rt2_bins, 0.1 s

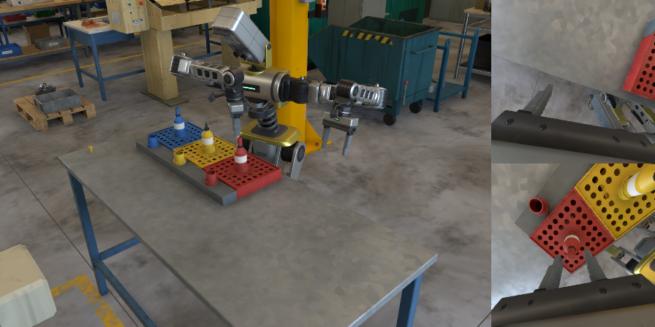R 369 105 213, 0 1 -100, -75 -67 -1, 41. L 323 484 202, 25 -5 -97, -21 -98 0, 75. Base. Camera 1658 986 904, -74 -48 -47, -53 85 -4

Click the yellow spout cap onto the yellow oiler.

0 131 111 129 128 128 128 161 128 128 128 128 128 128 81 128 128 128
